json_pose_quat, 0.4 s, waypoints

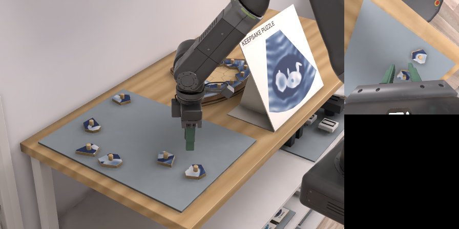R 453 178 64, 1 -1 -100, -69 73 -1, 36. Base. Camera -273 1090 874, 55 -64 -53, -76 -65 1
{"arm": {"position": [0.453, 0.178, 0.064], "rotation": [0.001, -0.370, 0.929, -0.005], "gripper": 0.036}, "base": [0.000, 0.000, 0.000]}

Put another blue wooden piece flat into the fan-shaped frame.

{"arm": {"position": [0.403, 0.214, 0.051], "rotation": [-0.002, -0.378, 0.926, 0.000]}}
